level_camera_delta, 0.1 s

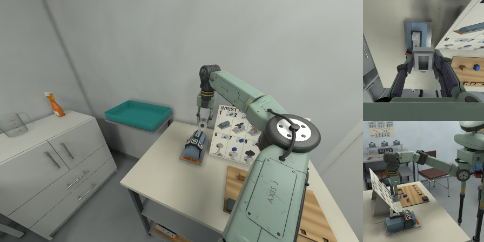R 121 349 557, -1 100 2, 94 1 -35, 43. Base. Camera 1360, 0 53 85, 100 0 0

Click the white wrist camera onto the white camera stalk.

R480509518498504500491 B500500500
